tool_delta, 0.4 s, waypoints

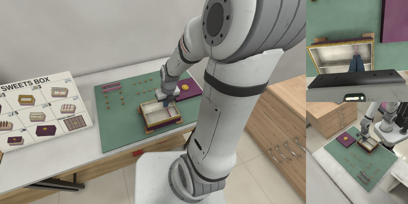R 69 579 408, 0 100 -1, 94 1 33, 1. Camera 651, 0 80 59, 100 0 0

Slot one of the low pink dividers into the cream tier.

R500500501500501499513
